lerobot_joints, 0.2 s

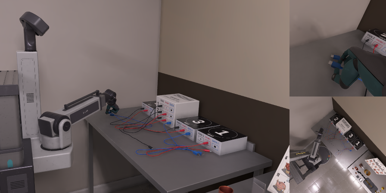R joints -37 97 36 19 -62 8, 492 439 31, -27 30 -91, 84 55 -6, 0, tips 18 34 105, 19 60 104, 7 32 75, -8 29 68, -17 30 59. Torso joints 452. Base. Camera -96 -1541 683, 40 89 -24, 92 -40 3
{"j1.pos": -36.6, "j2.pos": 97.1, "j3.pos": 35.7, "j4.pos": 19.0, "j5.pos": -61.8, "j6.pos": 8.4, "grip.pos": 0, "thumb_x.pos": 17.8, "thumb_y.pos": 34.4, "thumb_z.pos": 104.6, "index_x.pos": 18.9, "index_y.pos": 60.0, "index_z.pos": 104.4, "middle_x.pos": 6.5, "middle_y.pos": 32.3, "middle_z.pos": 75.1, "ring_x.pos": -8.0, "ring_y.pos": 28.7, "ring_z.pos": 68.4, "little_x.pos": -16.6, "little_y.pos": 29.6, "little_z.pos": 59.1, "t1.pos": 451.6, "forward.pos": 0.0, "left.pos": 0.0, "turn_left.pos": 0.0}

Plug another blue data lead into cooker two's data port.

{"j1.pos": -37.0, "j2.pos": 98.4, "j3.pos": 34.4, "j4.pos": 12.9, "j5.pos": -60.6, "j6.pos": 18.5, "grip.pos": 0, "thumb_x.pos": 18.5, "thumb_y.pos": 41.4, "thumb_z.pos": 100.3, "index_x.pos": 20.4, "index_y.pos": 51.8, "index_z.pos": 99.1, "middle_x.pos": 6.5, "middle_y.pos": 31.6, "middle_z.pos": 72.3, "ring_x.pos": -8.1, "ring_y.pos": 28.5, "ring_z.pos": 65.4, "little_x.pos": -16.3, "little_y.pos": 29.8, "little_z.pos": 58.7, "t1.pos": 451.6, "forward.pos": 0.0, "left.pos": 0.0, "turn_left.pos": 0.0}
